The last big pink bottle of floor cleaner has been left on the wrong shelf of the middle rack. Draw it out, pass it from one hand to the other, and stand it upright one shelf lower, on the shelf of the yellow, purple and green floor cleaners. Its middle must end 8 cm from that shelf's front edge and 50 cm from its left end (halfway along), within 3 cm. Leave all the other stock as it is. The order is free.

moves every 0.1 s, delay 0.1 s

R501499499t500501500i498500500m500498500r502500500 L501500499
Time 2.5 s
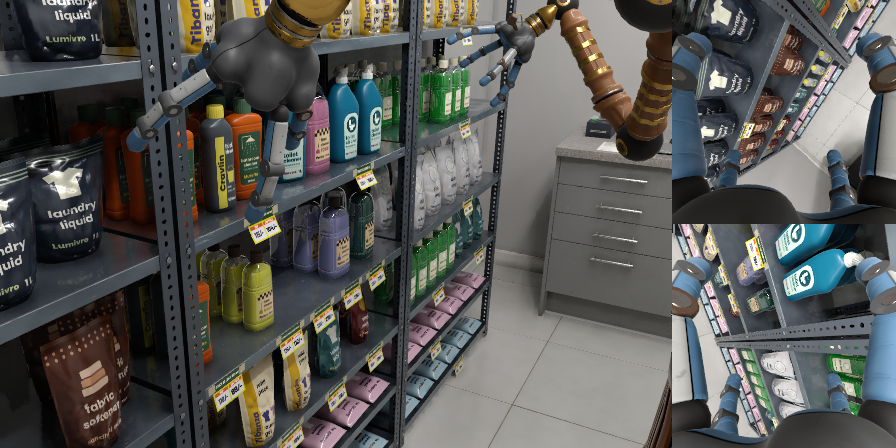C519 R598547703422562502493489599196t500390679i609500679m500609679r391500679e695583649 L469542446449576542575514565195t500610679i610500679m500390679r390500679e515460515

Rt500506501i491500502m500491502r509500502
Rt500531508i480500505m500480505r520500505
Rt500531508i480500505m500480505r520500505
Rt500531505i480500504m500480504r520500504
Rt500535499i480500502m500480502r520500502
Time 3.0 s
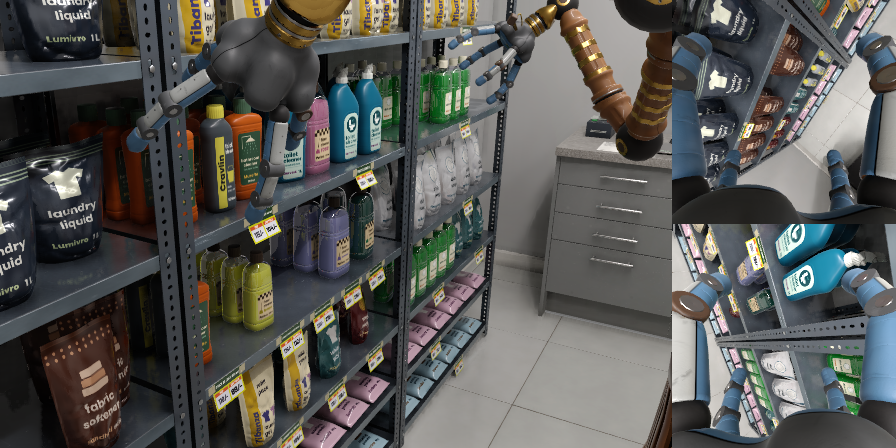C519 R598547703422562502493489599150t500420687i590500684m500590684r410500684e695583649 L469542446449576542574514565195t500610679i610500679m500390679r390500679e515460515

Rt500539493i480500501m500480501r520500501
Rt500538489i480500500m500480500r520500500
Rt500536484i480500499m500480499r520500499
Rt500531484i480500498m500480498r520500498
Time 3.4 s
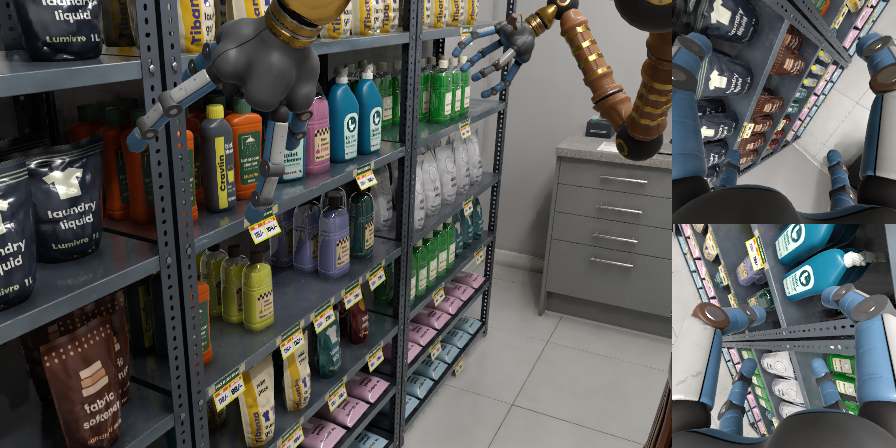C519 R598547703422562502493489599077t500468678i565500685m500565685r435500685e695583649 L469542446449576542574514565195t500610679i610500679m500390679r390500679e515460515

Rt500524487i481500497m500481497r519500497
Rt500520488i484500496m500481495r516500496
Rt500518488i489500496m500483495r511500496
Rt500517488i493500497r507500497
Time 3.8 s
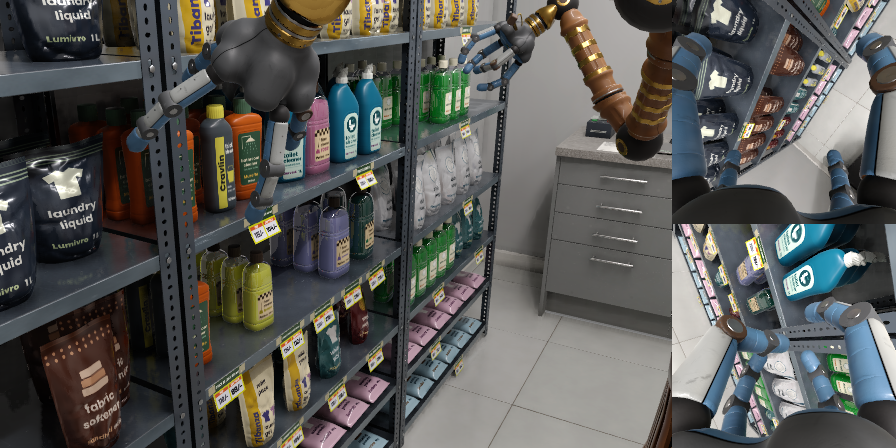C519 R598547703422562502493489599026t500498662i544500682m500544682r456500682e695583649 L469542446449576542574514565195t500610679i610500679m500390679r390500679e515460515

Rt500518480m500494499
Rt500519477
R502498498t500517477
Rt500511483
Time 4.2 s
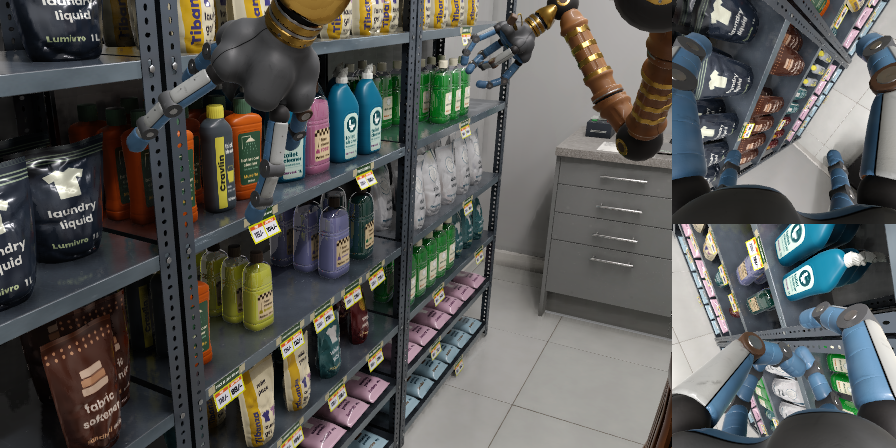C519 R598547703422562502493489599000t500523640i538500679m500533679r462500679e695583649 L469542446449576542574514565195t500610679i610500679m500390679r390500679e515460515

Rt500505489
Rt500502494
hold
R500499497 L501500501t500497500i496500500m500504500r504500500
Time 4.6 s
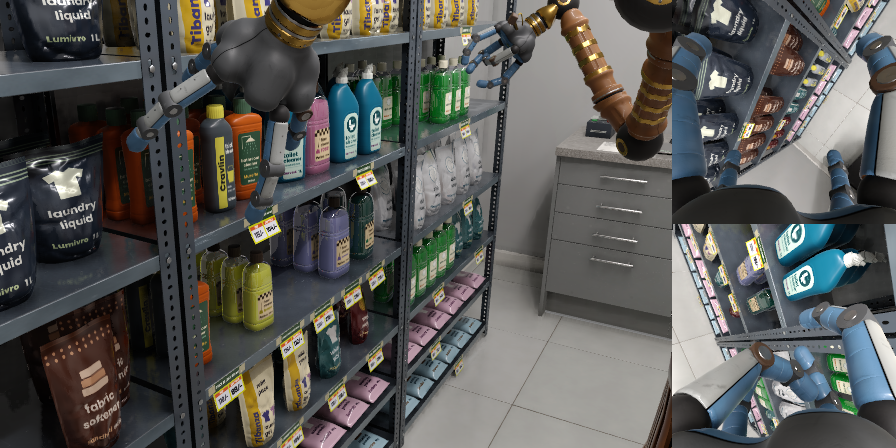C519 R599547703422562502493489599000t500534621i538500679m500532679r462500679e695583649 L469542446449576542574514565195t500610679i610500679m500390679r390500679e515460515

R494499493502499501500t500500501 L503505509500502501500t500491500i491500500m500509500r509500500
R488498489505498501500 L504511519500504501500t500488500i488500500m500512500r512500500
R482497484507498501500 L505516528499505501500t500490500i489500500m500511500r511500500
R478497480509498502500 L507520535499506501500t500493500i489500500m500511500r511500500e509508527
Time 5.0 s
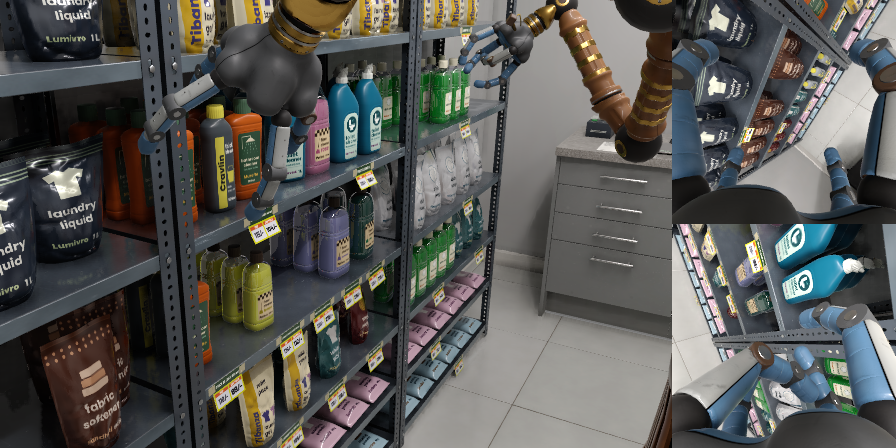C519 R595547699421562503492484598000t500534622i538500679m500532679r462500679e693585647 L470545452450575543577515562178t500599679i598500679m500401679r401500679e517462521

R474498477510497502500 L510523540500507502500t500495500i489500500m500511500r511500500e511508529
R472497475511497502500 L512525543500508502500t500495500i489500500m500511500r511500500e512511530
R472497474512497502500 L514526544499509502500t500494500i490500500m500510500r510500500e514513532
R471497474512497502500 L516525543499509502500t500492500i496500500m500504500r504500500e515513532
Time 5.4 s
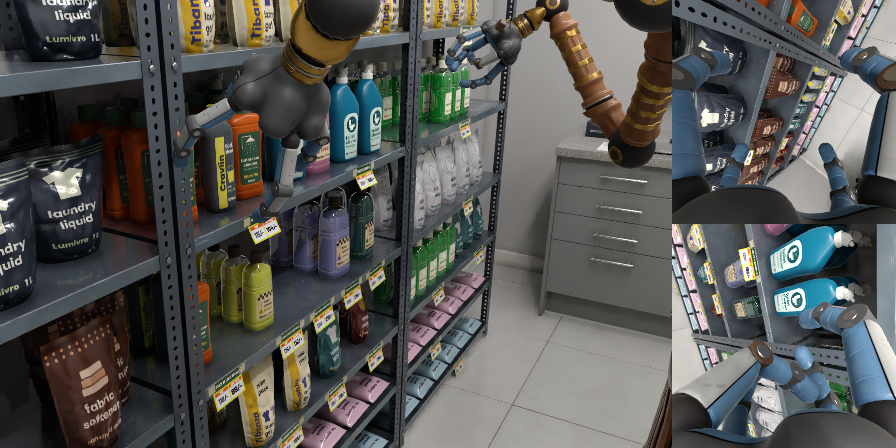C519 R582546690420559509488469594000t500534622i538500679m500532679r462500679e687588643 L474556471453574548583518553157t500591679i585500679m500415679r415500679e522467534

R471498474513497501500 L518526543500508502500t500491500i496500500m500504500r504500500e516514531
R471499473513497501500 L518526542500508502500t500502500i498500500e517514530
R472500473513497501500 L519526541500509502500t500494500i482500499m500518499r518500499e517515528
R471500473514497501500 L520525541500509503500t500499500i499500500m500501500r501500500e518514527
